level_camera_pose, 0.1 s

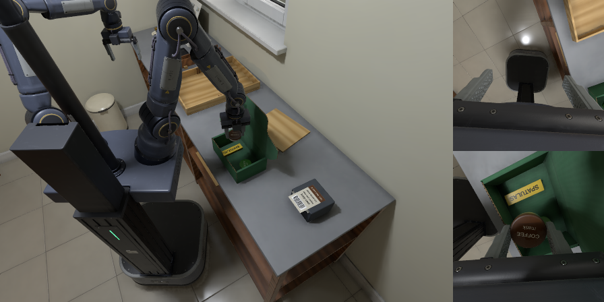R -10 759 722, -3 99 12, 98 1 18, 53. L -475 562 1026, 0 100 0, 100 0 -3, 110. Base. Camera 936, -4 77 64, 100 6 0
R498690430497599512598501518053 L381640506500600500600500497110 B500500500

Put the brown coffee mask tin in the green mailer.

R500702432498599511597500522044 L381641507
